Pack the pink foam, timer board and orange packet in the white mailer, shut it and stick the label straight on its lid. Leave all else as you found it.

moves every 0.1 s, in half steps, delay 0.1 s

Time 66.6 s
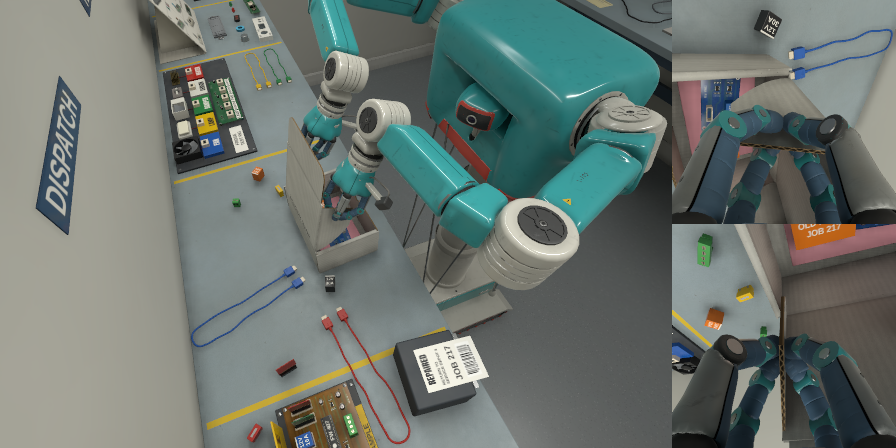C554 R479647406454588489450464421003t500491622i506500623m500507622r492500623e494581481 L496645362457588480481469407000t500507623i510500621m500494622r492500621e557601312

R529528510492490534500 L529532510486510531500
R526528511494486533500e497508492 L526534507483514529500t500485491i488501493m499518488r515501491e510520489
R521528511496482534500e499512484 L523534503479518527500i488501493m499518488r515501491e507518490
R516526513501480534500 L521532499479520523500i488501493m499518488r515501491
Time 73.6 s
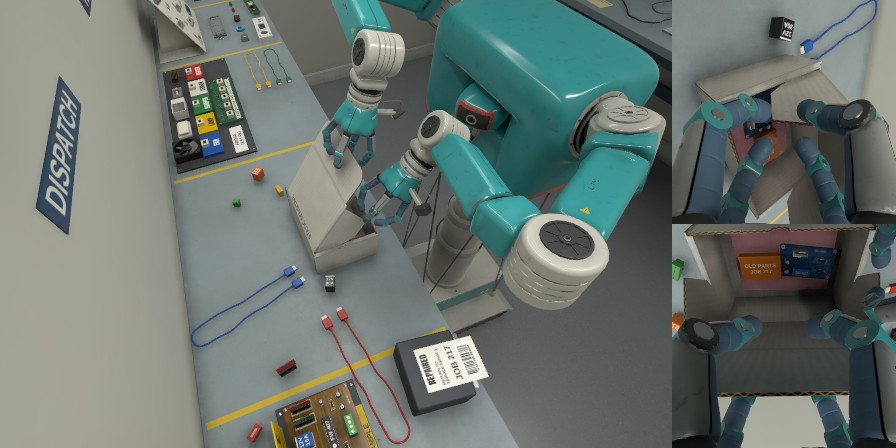C554 R499631388471595490461478411046t500470623i530500623m500529623r470500623e504570464 L513650364443580480465455418030t500522623i522500623m500478623r479500623e565601305

L518508473515498467500
L515510472518498469500
L508514471522498471500
L499520470525496473500
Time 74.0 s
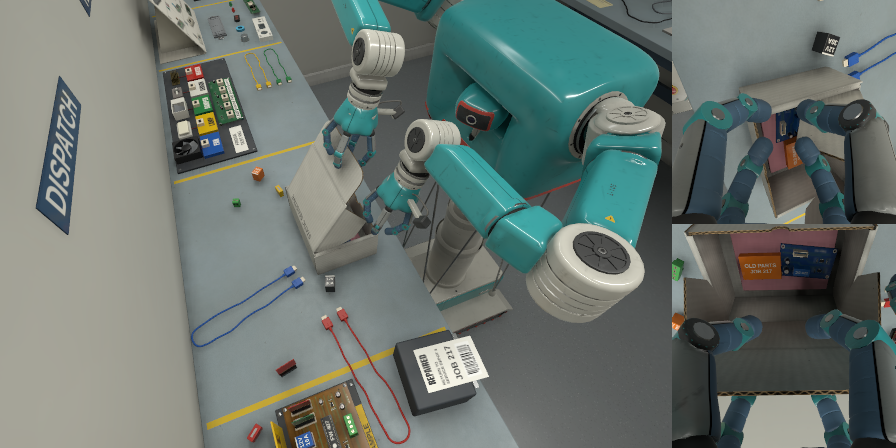C554 R499630388471595490461478411046t500470623i530500623m500529623r470500623e504570464 L517652359466593491456475414030t500522623i522500623m500478623r479500623e571600300

L490524472528496476500
L482528475532498481500
L478528477533498488500
L478526482535500493500
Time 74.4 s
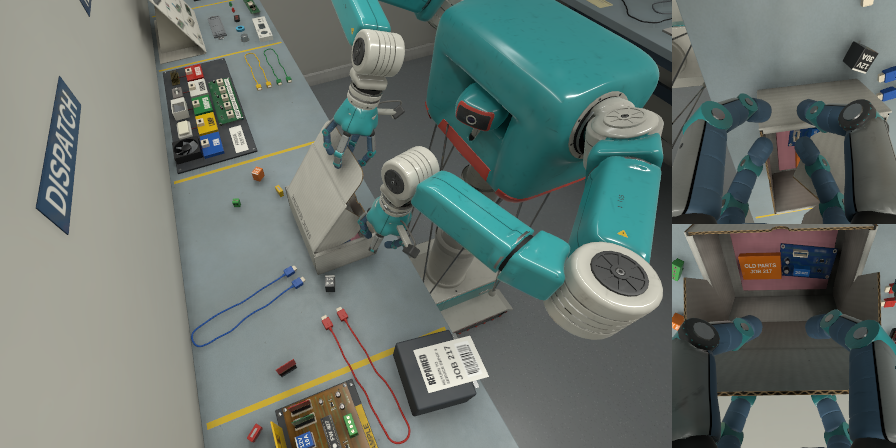C554 R499630388471595490461478411046t500470623i530500623m500529623r470500623e504570464 L515658353483598511455503411030t500522623i522500623m500478623r479500623e576605296

L479526485535502498500
L476530485529502501500
L472534484517502502500
L477528488
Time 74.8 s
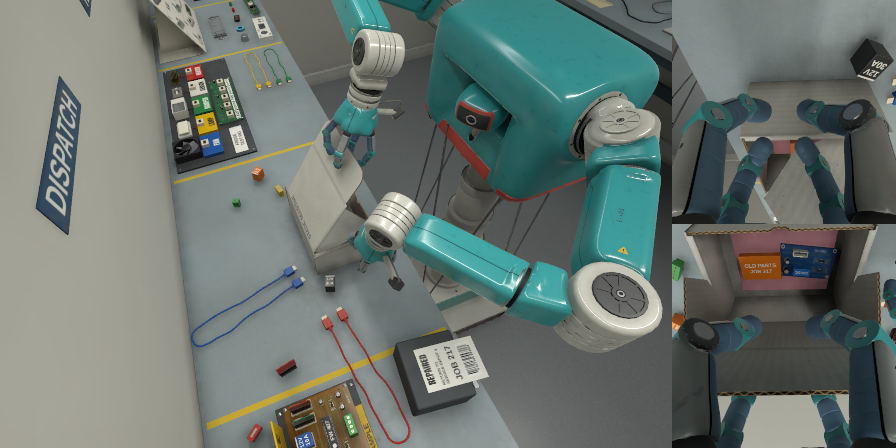C554 R499630388471595490461478411046t500470623i530500623m500529623r470500623e504570464 L509664350486593535455526414030t500522623i522500623m500478623r479500623e580613294

L489512495
L500502500500500500500
hold
L502496501
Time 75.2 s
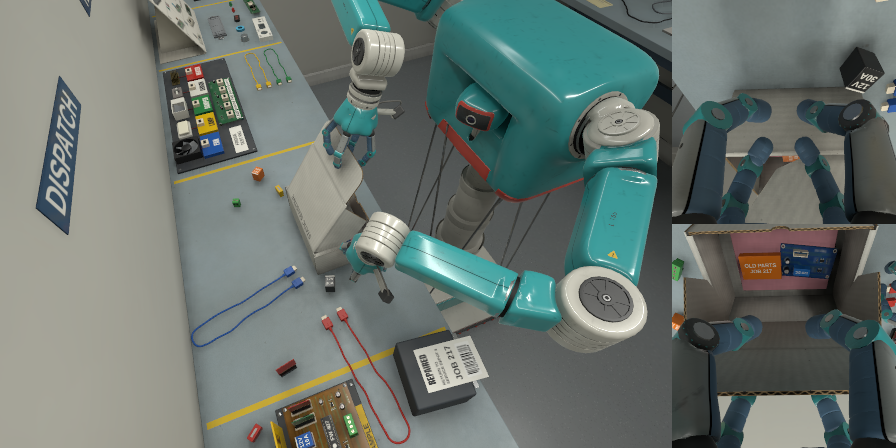C554 R499630388471595490461478411046t500470623i530500623m500529623r470500623e504570464 L506668348486591538455529416030t500522623i522500623m500478623r479500623e579616295

Lt500508500i509500500m500491500r491500500
Lt500517500i517500500m500483500r482500500
Lt500524500i524500500m500476500r475500500
Lt500526500i527500500m500473500r472500500
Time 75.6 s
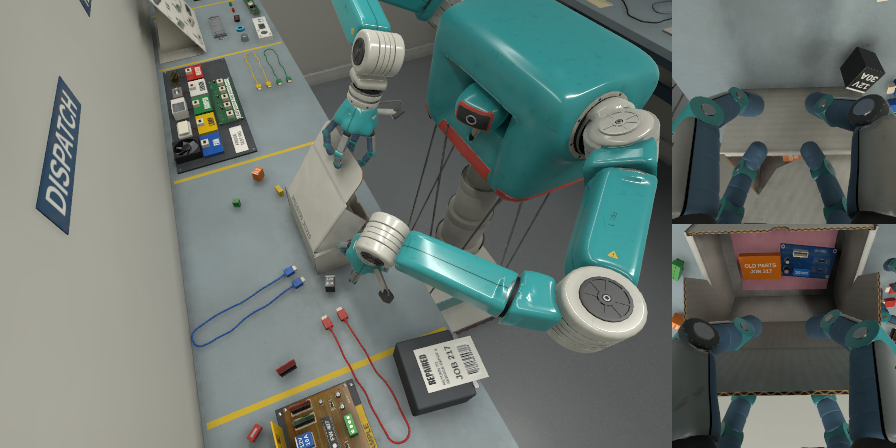C554 R499630388471595490461478411046t500470623i530500623m500529623r470500623e504570464 L506668348486591538455529416052t500533623i532500623m500468623r468500623e579616295

Lt500527500i529500500m500471500r472500500
Lt500520500i523500500m500477500r477500500
Lt500513499r486500499
Lt500505499
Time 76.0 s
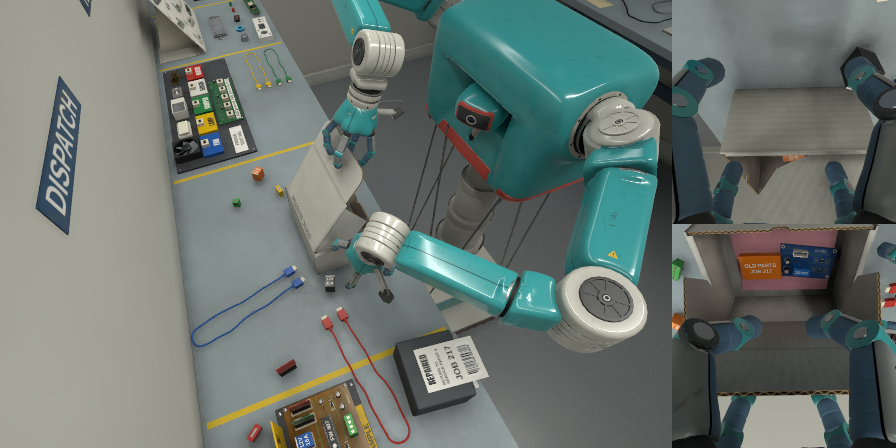C554 R499630388471595490461478411046t500470623i530500623m500529623r470500623e504570464 L506668348486591538455529416113t500563624i563500624m500437624r437500624e579616295

hold
Rr501500499
hold
hold
Rr501500500 L504500505493498496500
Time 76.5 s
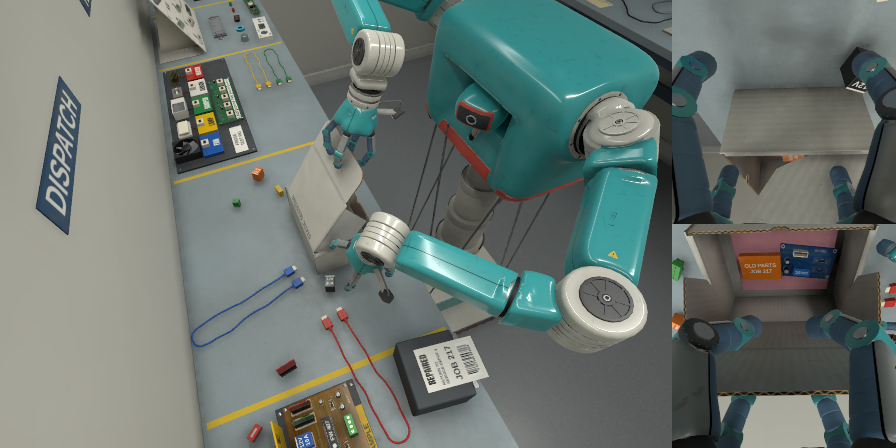C554 R499630388471595490461478411046t500470623i530500623m500529623r470500623e504570464 L506668348486591538455529416119t500566623i566500624m500434624r433500623e579616295

L508504511481494493500
L507508513479494493500
L504512509486496497500
L504516502492498498500
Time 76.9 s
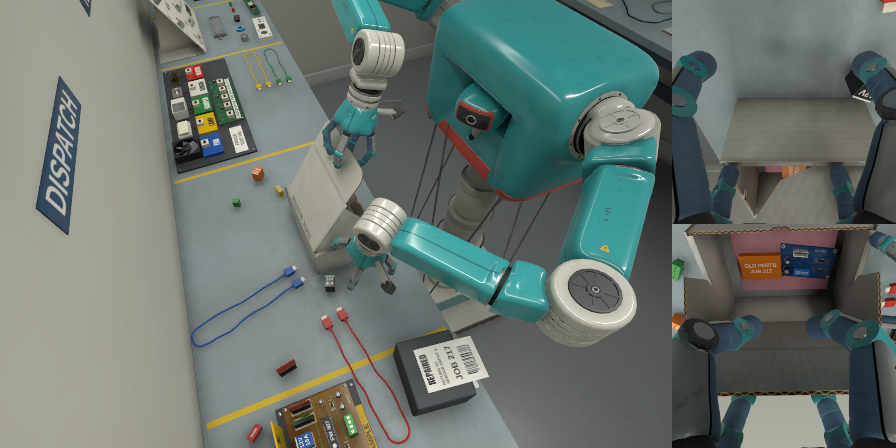C554 R499630388471595490461478411046t500470623i530500623m500529623r471500623e504570464 L507670350489596527459521411119t500566623i566500624m500434624r433500623e576615297

L504518500495500497500
L504522502
Lm500503501
Lm500504501
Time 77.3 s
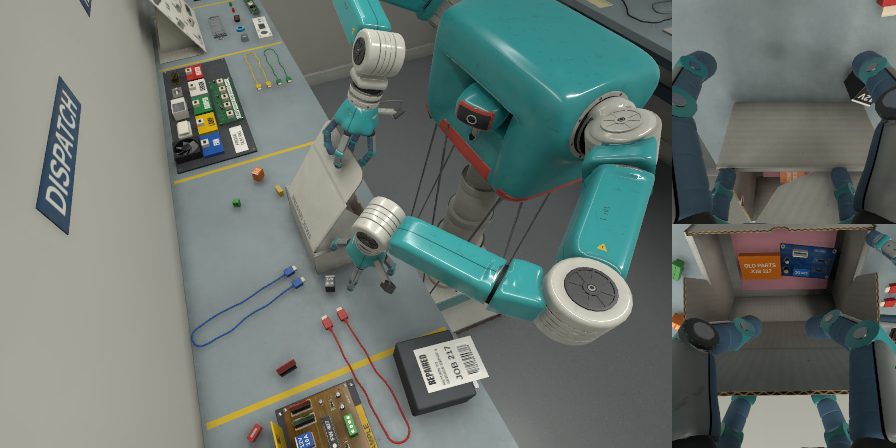C554 R499630388471595489461478411046t500470623i530500623m500529623r470500623e504570464 L507671349489596527459520411122t500566623i566500624m500430622r432500622e575615298

Lr502500501
Rr500500501 Lm500505502
R506496501503500495500t500492500i508500500m500508500r491500500 Lm500506502
R517492502506498483500t500484500i516500500m500517500r480500500 Lm500507503r503500502
R524490501508498475500t500477500i524500500m500524500r470500498e502504492 Lr504500502
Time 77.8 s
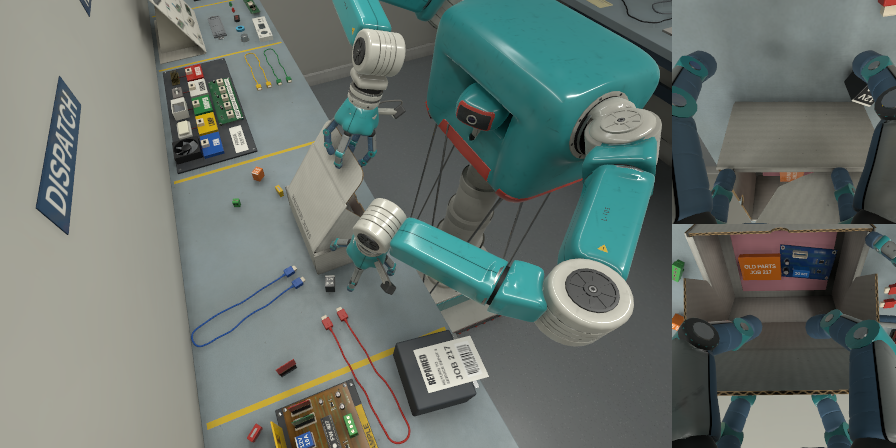C554 R500630388472596490461479410049t500468623i531500624m500531623r469500624e504570464 L507671349489596527459521411123t500567623i566500624m500430622r432500622e575615297

R527490500509498473500t500474499i527500499m500531498r462500495 Lm500508503
R527490500511498474500t500473499i528500499m500537495r472500498
R524492501509498473500t500483500i521500499m500528496r484500500 Lm500509503
R520504501506498480500m500511499r496500501 Lr505500501
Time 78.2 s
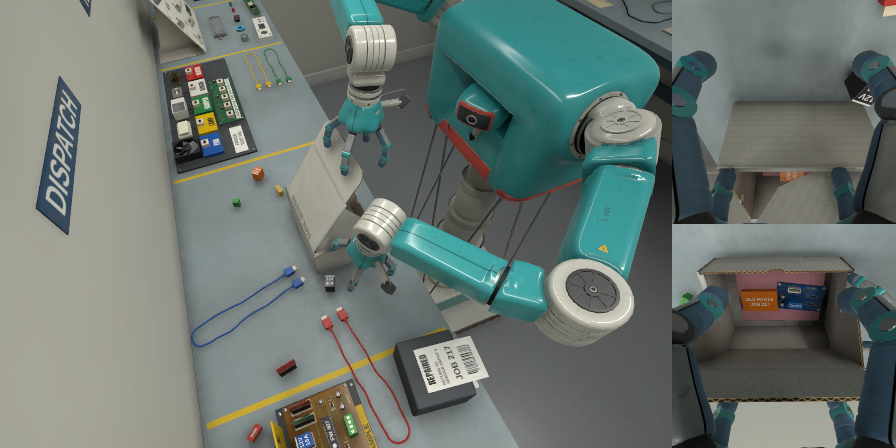C554 R506629388491600497459494409113t500438624i560500624m500564623r431500622e504572461 L507671349489596527459521411123t500567623i566500624m500430622r432500623e575615297

R510526503t500496500m500498502r501500502 Lm500510504r505500502
R507546504502500496500m500494503r503500502 Lm500511504r506500502
R507558504r504500502
R515568506r504500502 Lm500512504
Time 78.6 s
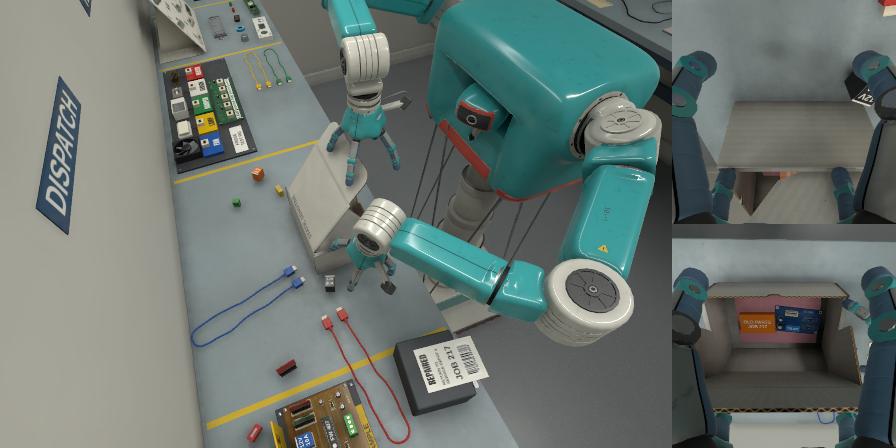C554 R509634389500600500460500408126t500428623i573500623m500575622r425500622e503576460 L507671349489596527459521411123t500567623i566500624m500431622r432500623e575615297

R529572510m500497501r504500502e492522498 Lm500512503r507500502
R543568517500500500500m500497501r504500502e494518499 Lm500513503
R556556522e496512500
R567548528r504500501 Lm500514503
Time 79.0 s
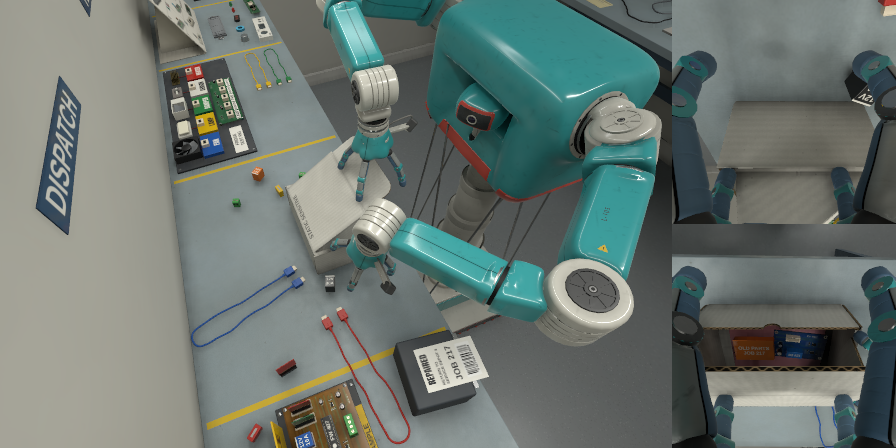C554 R515649391500600500460500408126t500427623i573500623m500573623r426500623e501581460 L507671349489596528459521411122t500567623i566500624m500431623r432500623e575615297

R571544528m500498501 Lr508500502
R561550525 Lm500515503
R543564517
R526574511 Lm500515504r509500502
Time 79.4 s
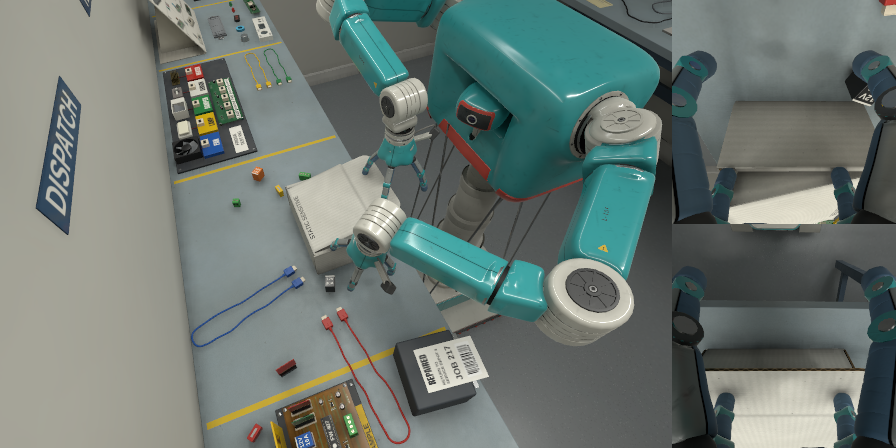C554 R529660397500600500460500408126t500427623i573500623m500572623r428500623e501583459 L507671350489596527459521411122t500567623i566500624m500431622r432500623e575615297

R511574505 Lm500516504
R504566502500500500500
R502558501e504530484 Lm500517504
R502550501r503500501e502530487 Lr510500503
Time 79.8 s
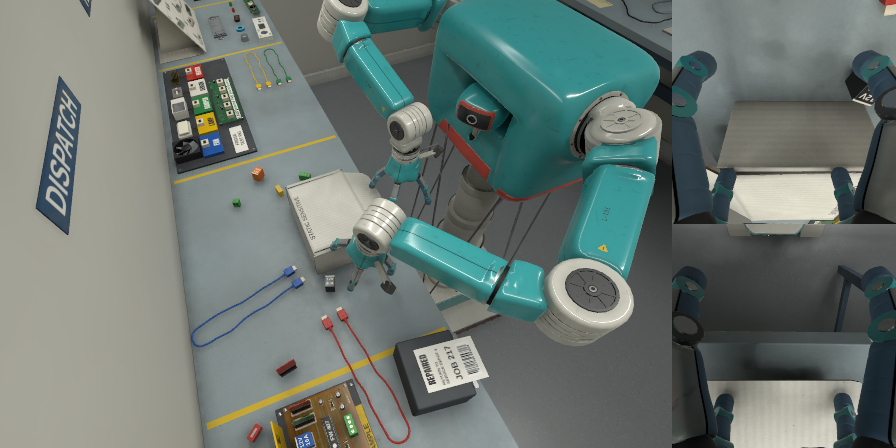C554 R533675398499600500460500408126t500427623i573500623m500573623r427500623e501592455 L507671350489596527459521411122t500567623i566500624m500431622r432500623e575615297

R502538501e498528495 Lm500518505
R494524499r501500501e499516497 Lr510500503
R480506492m500501500r499500500
R466486487m500502499r498500499 Lm500518504
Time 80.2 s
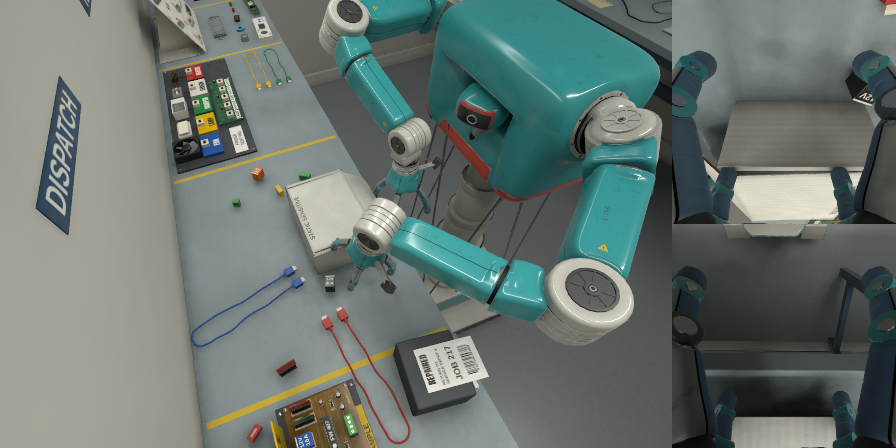C554 R534684399500600500460500408126t500427623i573500623m500570624r430500624e501596453 L507671350489595528459521411122t500567623i566500624m500432623r432500623e575615297

R461470484r497500499 Lm500519504r510500503
R461460484m500505498r496500498
R464456486r495500498 Lr510500502
R466454487m500507497r495500498
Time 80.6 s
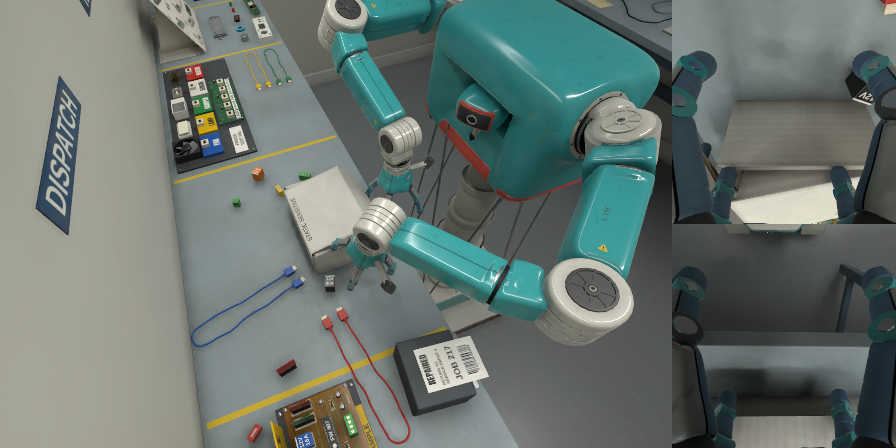C554 R528679396500600500460500408126t500427623i573500623m500568625r430500624e500595455 L507670350489595528460521411121t500567623i566500624m500432623r433500623e575615297

R471452487m500507497r495500498 Lm500519503
R471452487m500507497 Lm500520503
R469454486m500506497r496500499
R464464486m500506497r497500499
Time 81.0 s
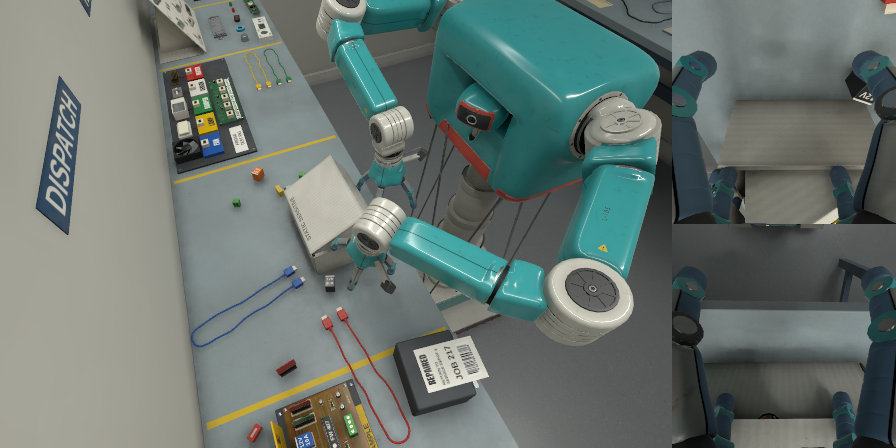C554 R522671394500600500460500408126t500427623i573500623m500572624r427500623e500591457 L507670350489595528460521411121t500566623i566500624m500432623r433500623e575615297

R461476484
R478484491r501500500
R512486504r502500501e503482504
R542482515r503500501 Lm500520504
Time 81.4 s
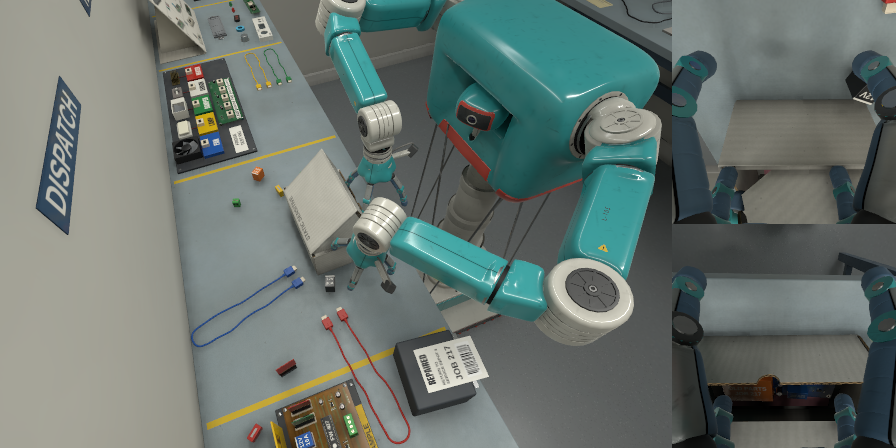C554 R517666392500600500460500408126t500427623i573500623m500573623r425500622e499590458 L507670350489595528459521411120t500566623i566500624m500433623r434500623e575615297

R558478523
R563470526m500501500
R561456525m500499501 Lm500521504
R549440518m500496502
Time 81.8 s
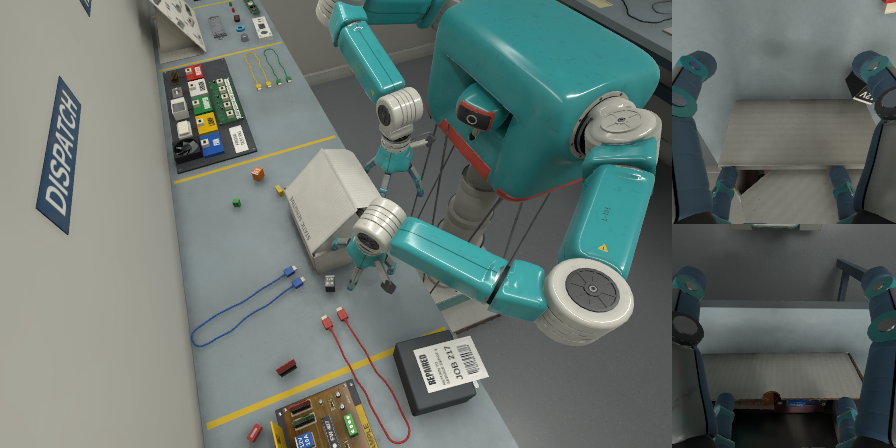C554 R528661396499600500460500408126t500427623i573500623m500577621r428500623e501584458 L507670350489595528459521411120t500566623i566500624m500433623r434500623e575615297

R529426510
R510424503e511456513 Lr508500503
R498428499e511460514
R495448497
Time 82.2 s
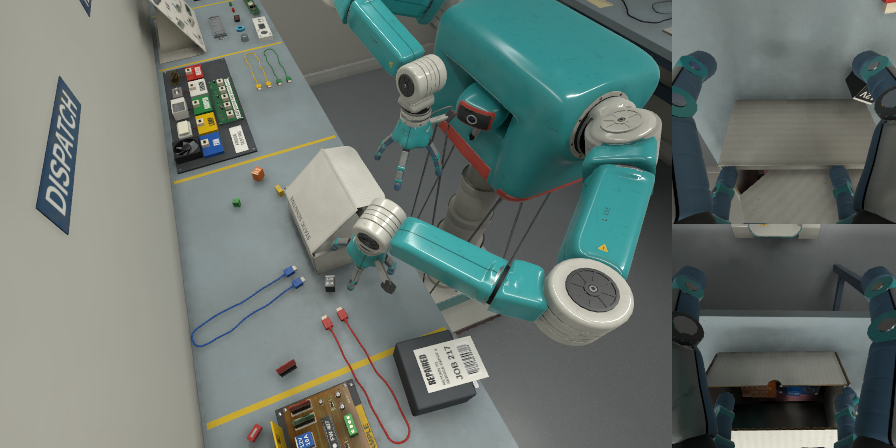C554 R535647399499600500460499408126t500427623i573500623m500574623r428500623e503575461 L507670350489595528459521411120t500566623i566500624m500433623r434500623e575615297

R496474498 Lr508500502
Lm500521504
R498500499
R498500499
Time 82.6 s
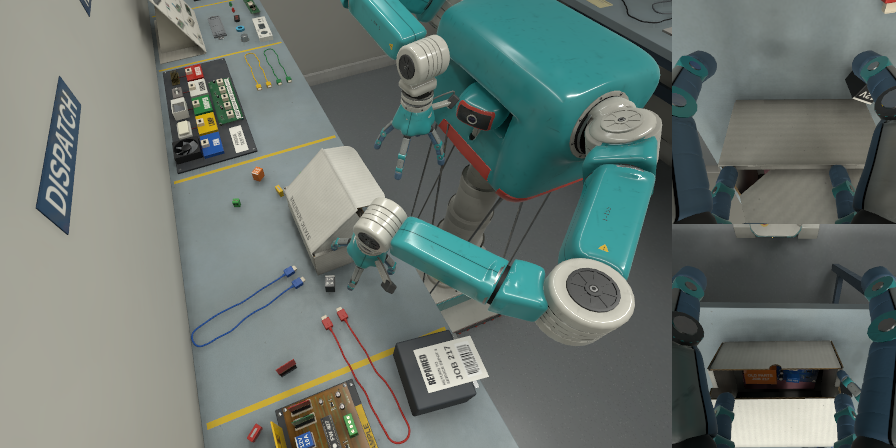C554 R535640399500600500460500408126t500427623i573500623m500573623r428500623e504572462 L507670350489595528459521411120t500566623i566500624m500433623r434500624e575615297

Lm500522504
Lr507500502
R496500498 Lr507500501
hold
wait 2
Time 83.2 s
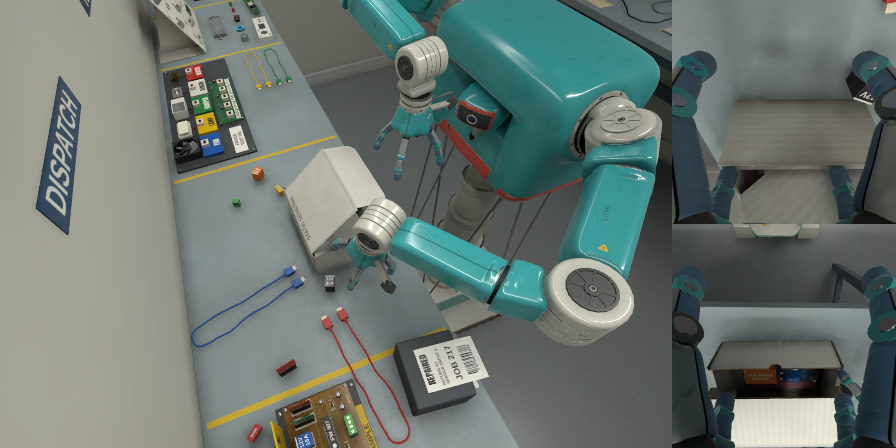C554 R534640399500600500460500408126t500427623i573500623m500573623r428500623e504572462 L507670350489595528459521411120t500566623i566500624m500433623r434500623e575615297

R473494491497500505500t500504500i495500500m500495500r504500500
R447490480496500512500t500512500i488500500m500487500r512500500 Lr507500502
R431490473494500515500i488500500m500488500
R425494471494498517500t500510499i490500499m500489499r510500499 Lr506500502
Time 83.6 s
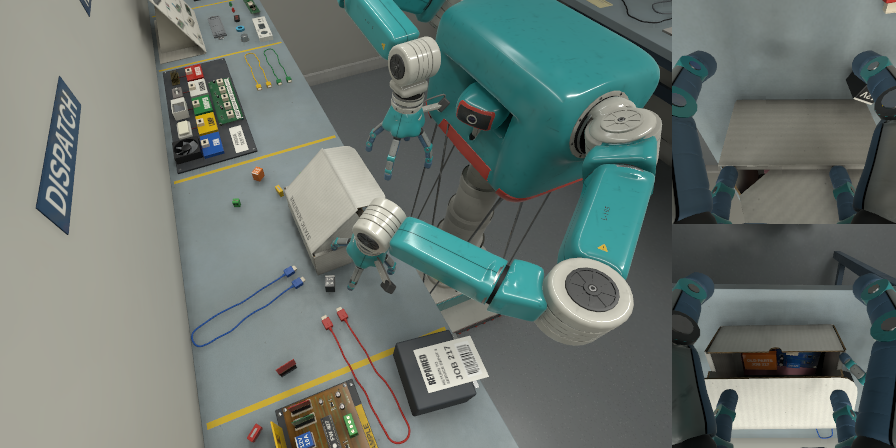C554 R527639396494600498460496408116t500435624i564500624m500564624r436500624e504572462 L507670350489595528459521411120t500566623i566500624m500433623r434500623e575615297

R421498470494498517500t500506500i496500500m500496500r503500500e500502500
R423504471494500517500t500503500i499500500m500499500e500504496
R431506473494500515500t500499501i493500501m500493501r507500501e498508495 Lm500523503
R442512477494498512500t500497500i498500500m500498500r502500500e496512494 Lr506500502
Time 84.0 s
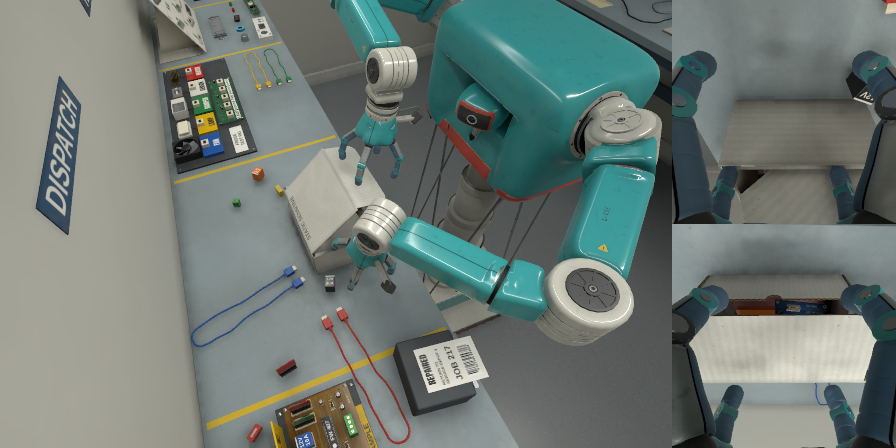C554 R510640390482598493462487409102t500443624i558500623m500558623r441500624e504573462 L507670350489595528460521411120t500566623i566500624m500433623r434500623e575615297

R459522483t500501500i496500500m500496500r503500500
R474532489498500504500t500509500i489500500m500489500r510500500
R478536491t500502500i499500500m500499500r501500500
R474534489t500500499i504500499m500504499r497500499 Lm500523504
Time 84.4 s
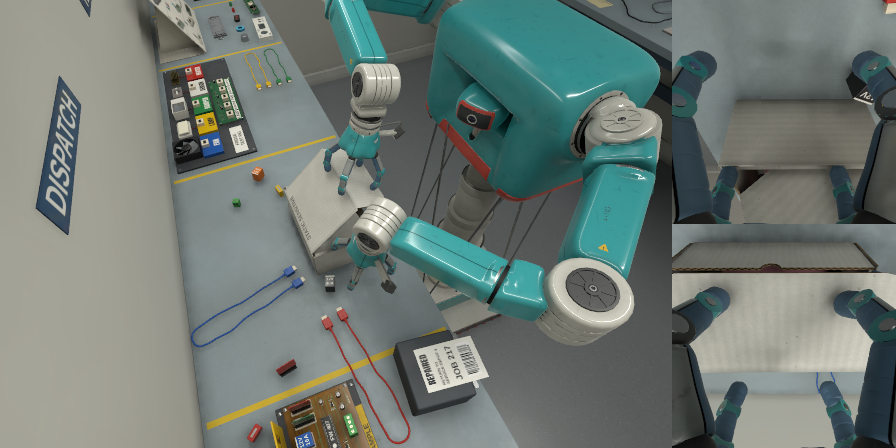C554 R502645386478597491463483409091t500446624i551500623m500550624r449500624e503576460 L507670350489595528460521411120t500566623i566500624m500433623r434500623e575615297

R468530488i507500499
R464526486i506500500m500505500
R464518483 Lr505500502
R467516485
